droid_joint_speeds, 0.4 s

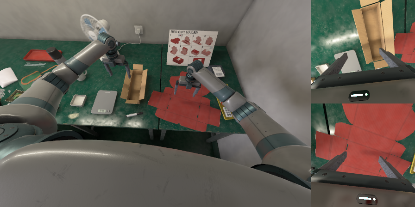R joints 45 21 -58 85 47 -96 49, 614 -128 113, 0 0 -100, 0 -100 0, 128. L joints 48 42 -48 86 59 -97 31, 642 360 198, 0 0 -100, 0 -100 0, 128. Torso joints 875. Base. Camera 121 13 831, 46 8 -88, 16 -99 0

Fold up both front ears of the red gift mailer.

[-0.14, 0.19, 0.04, 0.28, 0.00, -0.03, 0.12, 0.31, -0.12, -0.03, -0.04, 0.24, -0.05, -0.01, 0.17, 0.31, 0.000, 0.000, 0.001, 0.001]
